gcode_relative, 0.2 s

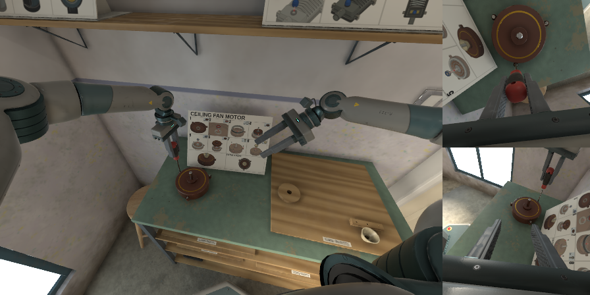R 511 -298 1150, 13 77 -62, 99 -17 0, 60. L 692 21 1046, -1 1 -100, -76 66 1, 33. Base. Camera 133 -27 1588, 68 -21 -70, -29 -96 0

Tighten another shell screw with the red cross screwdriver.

T2 G91 G1 X0.0 Y0.2 Z0.5 A0.0 B0.0 C-23.2 S22.8
